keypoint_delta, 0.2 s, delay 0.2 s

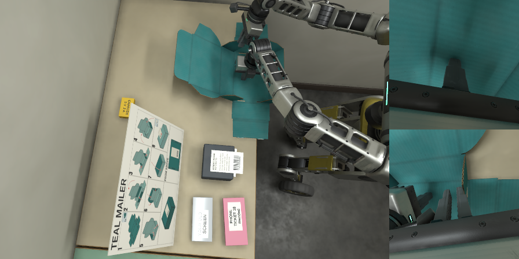R 193 911 612, -24 95 -18, -7 17 98, 11. L 214 996 505, -7 100 0, 100 7 -6, 0. Base. Camera 1011, 1 96 27, 100 -1 0

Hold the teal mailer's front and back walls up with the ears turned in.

R450481515567505478563512546 L499507500505500500496499501 B500500500
